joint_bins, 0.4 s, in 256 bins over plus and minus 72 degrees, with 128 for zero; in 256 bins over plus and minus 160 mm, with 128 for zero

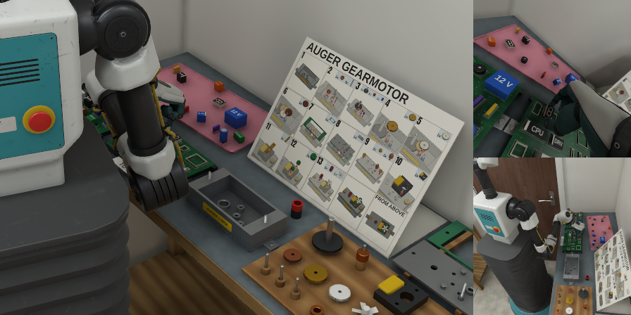R joints -7 13 111 -24 -94 72, 339 -389 42, -1 -2 -100, 29 -96 1, 13, tips 14 26 124, 15 66 125, 7 44 70, -10 41 62, -22 39 56. Torso joints 447. Base. Camera -1094 127 1039, 73 -36 -58, -40 -91 6

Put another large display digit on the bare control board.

128 127 125 126 130 129 0 128 128 128 128 128 128 128 128 128 128 128 128 128 128 128 128 128 128 128
